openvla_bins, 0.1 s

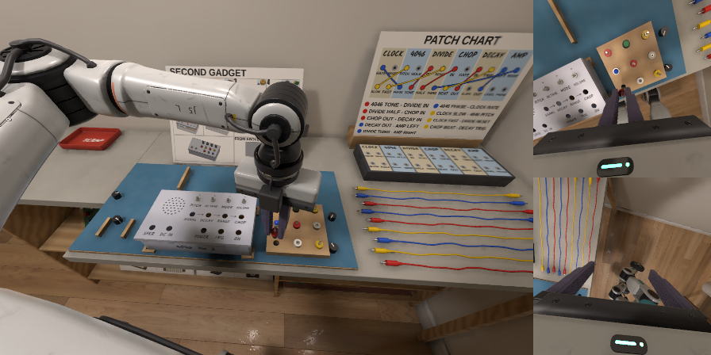R 437 129 159, 0 71 70, 3 70 -71, 128. L 18 109 426, 0 71 70, 95 22 -23, 16. Base. Camera 458, 0 -71 -70

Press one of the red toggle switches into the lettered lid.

128 128 128 128 128 128 255 116 116 122 128 128 128 0 128 128 128
